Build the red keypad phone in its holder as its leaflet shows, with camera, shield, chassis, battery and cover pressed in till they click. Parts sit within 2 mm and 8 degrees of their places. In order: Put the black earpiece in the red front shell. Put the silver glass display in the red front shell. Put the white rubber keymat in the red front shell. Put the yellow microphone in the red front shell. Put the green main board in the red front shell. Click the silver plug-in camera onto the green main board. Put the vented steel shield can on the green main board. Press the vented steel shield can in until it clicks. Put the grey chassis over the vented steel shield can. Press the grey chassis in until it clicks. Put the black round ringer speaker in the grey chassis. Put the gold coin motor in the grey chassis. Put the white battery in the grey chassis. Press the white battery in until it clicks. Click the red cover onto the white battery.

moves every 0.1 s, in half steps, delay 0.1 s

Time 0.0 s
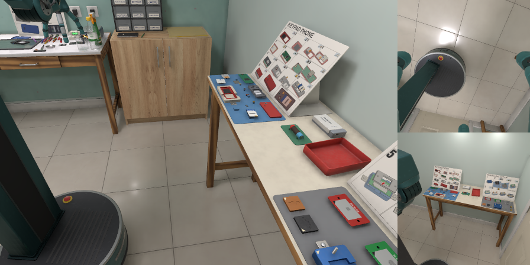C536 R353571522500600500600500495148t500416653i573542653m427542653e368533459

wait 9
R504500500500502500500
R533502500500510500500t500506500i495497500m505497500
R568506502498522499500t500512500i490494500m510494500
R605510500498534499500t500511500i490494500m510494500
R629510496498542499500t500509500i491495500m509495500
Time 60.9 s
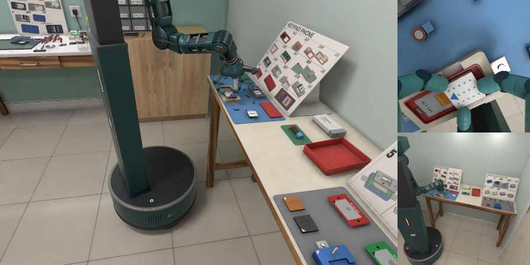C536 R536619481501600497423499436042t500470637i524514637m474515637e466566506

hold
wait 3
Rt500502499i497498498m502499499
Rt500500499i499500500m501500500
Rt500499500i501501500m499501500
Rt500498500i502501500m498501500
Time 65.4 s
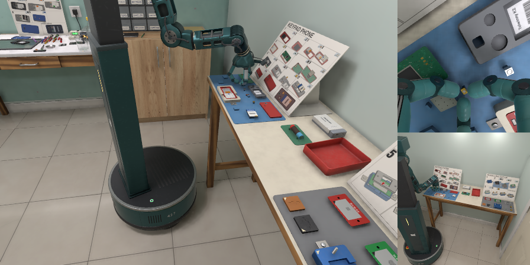C536 R552620513500600500423500436013t500485636i513507636m487507637e473565511

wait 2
Rt500505500i496498500m504497500
hold
Rt500505500i496498500m504497500
Rt500505500i496498500m505497500
Rt500505500i496498500
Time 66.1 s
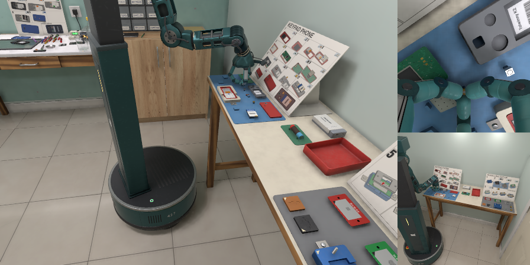C536 R552621513500600500423500436006t500489636i510506636m490506637e473565511

Rt500500499i499500499m501499499
Rt500502497i497498496m504498496
Ri496498496
hold
hold
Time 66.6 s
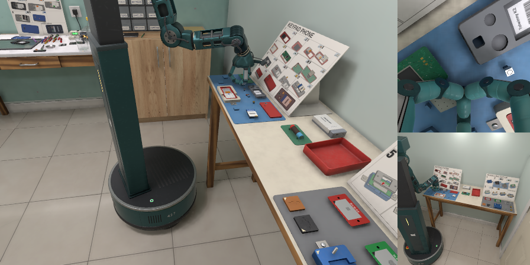C536 R552621513500600500423500436003t500491636i509505636m492505637e473565511

R500492500
R499482496
R493468481
R486464460
R474474435
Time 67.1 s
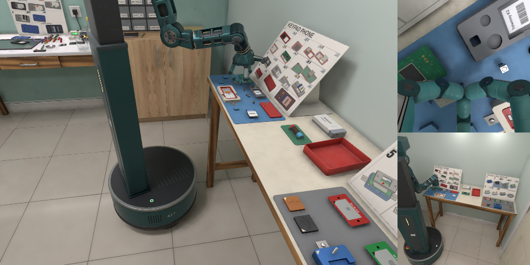C536 R552618512500600500423500436003t500491636i509505636m492505637e473565511

R467490418
R464500408500502502500
R466500408
R466500408
R466504412
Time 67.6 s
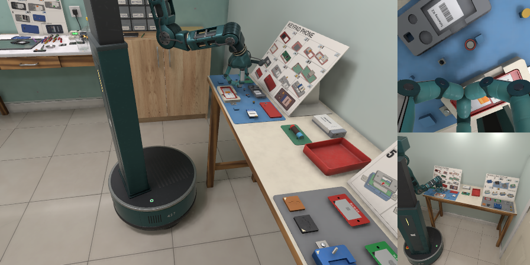C536 R544614493500600500423500436003t500491636i509505636m492505637e470565506

R471514428
R478522449
R490520473
R499514492
R502508500
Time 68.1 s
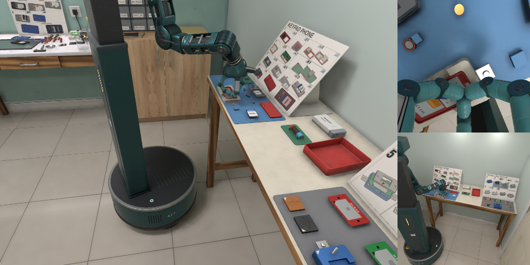C536 R537617475500600501423500436003t500491636i509505636m492505637e470565502

hold
hold
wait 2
Rt500502499i497498498
Rt500501499i498499498m503498497
R498502498i498499499m503499498
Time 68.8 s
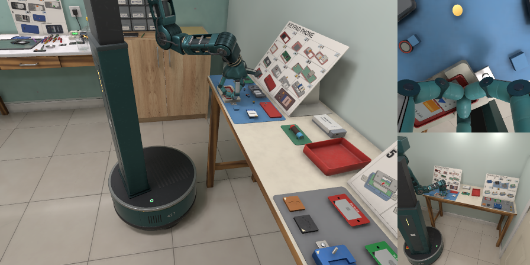C536 R537618475499600500423500436003t500491636i509505636m492505637e470565502

R495504495
Rm502499498
R498502498t500501500i499499499
hold
Rm502499499
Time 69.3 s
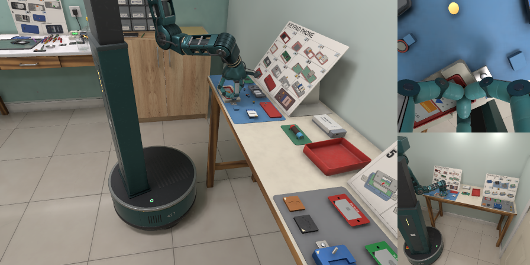C536 R537619474499600500423500437003t500491636i509505636m492505637e470565502

hold
hold
hold
R498498500
R496496501
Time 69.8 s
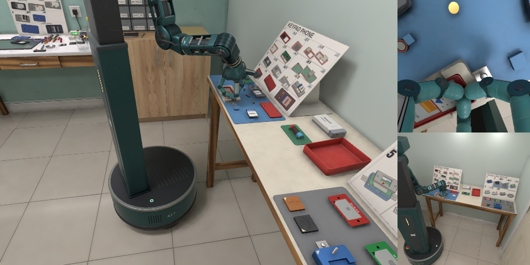C536 R536619474499600500423500437003t500491637i509505636m492505637e470565502

hold
hold
R502502500
R504504499
hold
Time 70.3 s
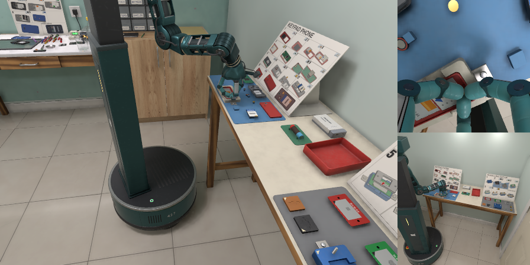C536 R536619474499600500423500437003t500491637i509505636m492505637e470565502

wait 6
R500498500
R498496500
hold
hold
R502502500
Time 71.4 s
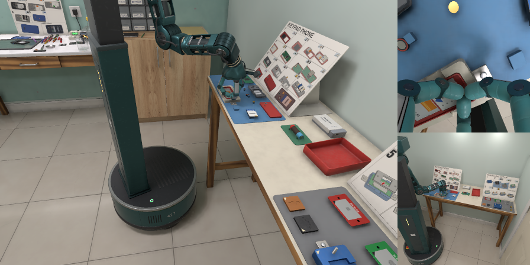C536 R536618474499600500423500436003t500491637i509505636m492505637e470565502

R504504499
hold
hold
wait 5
R502498500
R504496497
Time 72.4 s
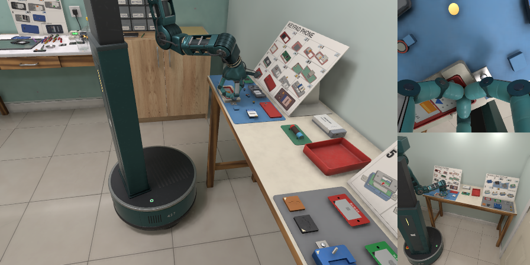C536 R537619474499600500423500436003t500491637i509505636m492505637e470565502

R504496497
hold
R496502503
R495504505
hold
